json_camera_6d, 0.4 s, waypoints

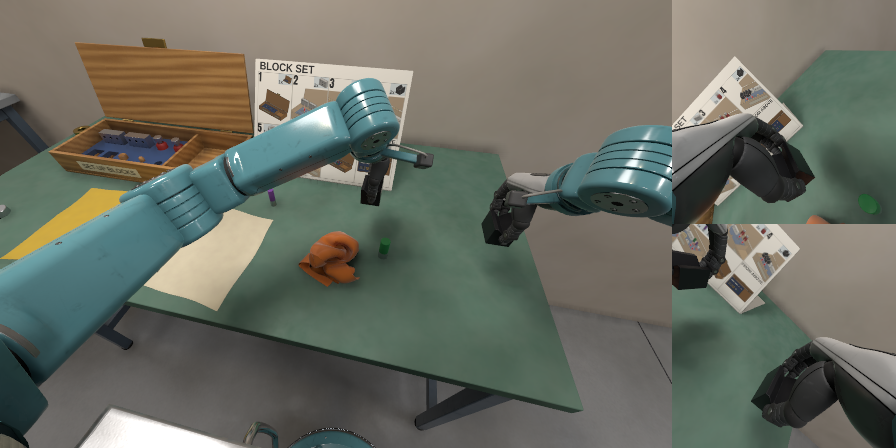R 297 1 472, 0 66 75, 21 -73 65, 44, tips 15 16 124, 21 75 125, 4 76 126. L 79 -76 546, 0 68 74, -24 71 -66, 44, tips 15 -18 125, 22 -77 125, 4 -77 125. Base. Head 12 48. Camera 494, 0 -67 -74
{"right": {"position": [0.297, 0.001, 0.472], "rotation": [-0.979, -0.155, 0.135, 0.205, -0.731, 0.650], "gripper": 0.044, "thumb": [0.015, 0.016, 0.124], "index": [0.021, 0.075, 0.125], "middle": [0.004, 0.076, 0.126]}, "left": {"position": [0.079, -0.076, 0.546], "rotation": [0.970, 0.181, -0.163, -0.243, 0.713, -0.658], "gripper": 0.044, "thumb": [0.015, -0.018, 0.125], "index": [0.022, -0.077, 0.125], "middle": [0.004, -0.077, 0.125]}, "base": [0.000, 0.000, 0.000], "head": [0.211, 0.836]}

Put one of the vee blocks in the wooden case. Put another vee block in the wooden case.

{"right": {"position": [0.305, 0.006, 0.465], "rotation": [-0.978, -0.155, 0.138, 0.208, -0.728, 0.653], "gripper": 0.029, "thumb": [0.017, 0.042, 0.118], "index": [0.021, 0.059, 0.121], "middle": [0.004, 0.067, 0.123]}, "left": {"position": [0.079, -0.086, 0.550], "rotation": [0.976, 0.158, -0.150, -0.218, 0.724, -0.654], "gripper": 0.029, "thumb": [0.017, -0.043, 0.119], "index": [0.021, -0.060, 0.122], "middle": [0.004, -0.067, 0.123]}, "base": [0.000, 0.000, 0.000], "head": [0.212, 0.835]}
